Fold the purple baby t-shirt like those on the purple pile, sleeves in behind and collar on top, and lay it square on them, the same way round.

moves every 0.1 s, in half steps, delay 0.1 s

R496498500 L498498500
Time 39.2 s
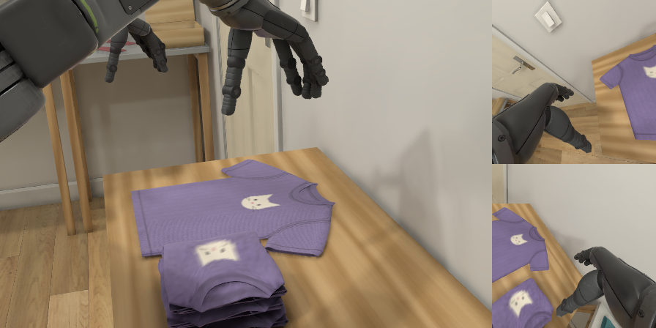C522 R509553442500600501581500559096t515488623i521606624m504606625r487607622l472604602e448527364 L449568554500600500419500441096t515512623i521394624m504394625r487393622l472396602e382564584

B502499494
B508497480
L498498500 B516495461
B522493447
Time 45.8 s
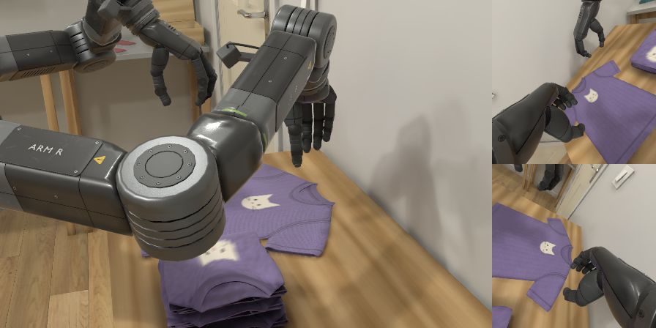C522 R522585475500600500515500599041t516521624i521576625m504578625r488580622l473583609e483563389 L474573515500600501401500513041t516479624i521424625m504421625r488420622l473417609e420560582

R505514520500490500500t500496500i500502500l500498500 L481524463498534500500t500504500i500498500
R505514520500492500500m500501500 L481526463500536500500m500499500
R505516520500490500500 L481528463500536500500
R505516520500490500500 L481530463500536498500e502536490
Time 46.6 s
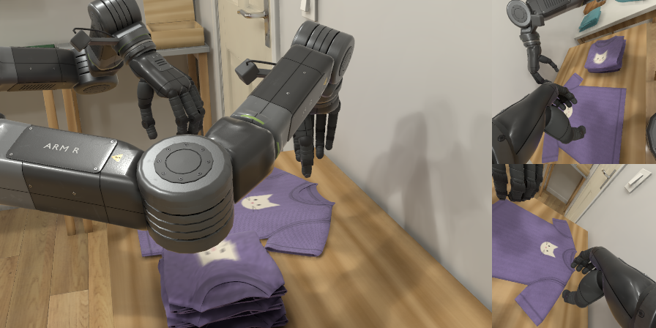C522 R525592483499600500502500600050t515515624i521579625m504580625r488580622l473582609e485566398 L468585500500600500419500559050t515485624i521421625m504420625r488420622l473418609e421572579

R507520520500490500500 L483536465500534500500
R505522522500490500500 L483534467498534500500
R505522520500492500500 L485534468498532500500
R505522520500492498500 L485534470500532500500
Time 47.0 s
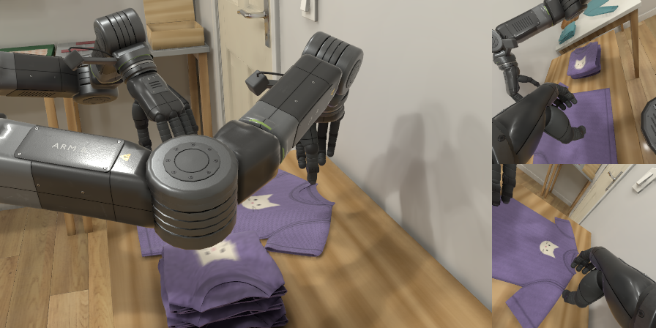C522 R527597487499600500495500600050t515515624i521579625m504580625r488580622l473582609e486568404 L465592493500600500435500576050t515485624i521421625m504420625r488420622l473418609e421577577

R505522518500492500500 L485534470500530500500
R505522520500490500500 L487534472500528500500
R505526520500490500500 L489538476500526500500
R505532520500488498500 L487542476500526500500
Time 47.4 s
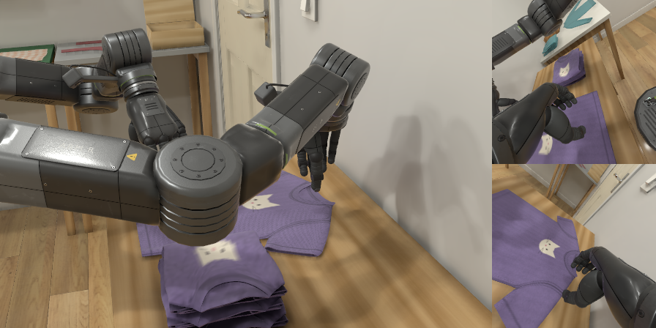C522 R529602491499600500489500599050t515515624i521579625m504580625r488580622l473582609e487570409 L463600487500600500453500588050t515485624i521421625m504420625r488420622l473418609e422582573

R505536518500488498500 L487544478498524500500
R505536518500490500500 L489544480498524498500
R506534516500492500500e501506530 L491542482500522498500
R504530514500492500500 L492536484500518500500
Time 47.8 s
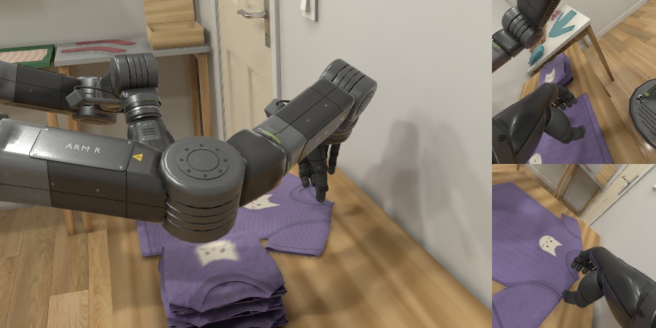C522 R530610495500600500481500598050t515515624i521579625m504580625r488580622l473582609e487572415 L461609482500600500469500595050t515485624i521421625m504420625r488420622l473418609e422587571

R502516508 L494520490500510500500
L496508498
hold
hold
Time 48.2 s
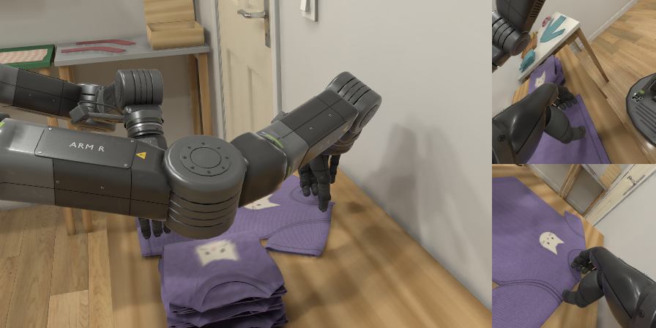C522 R531614497499600500478500597050t515515624i521579625m504580625r488580622l473582609e487573419 L460614480500600500477500597050t515485624i521421625m504420625r488420622l473418609e422590569

hold
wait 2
L496496500
hold
hold
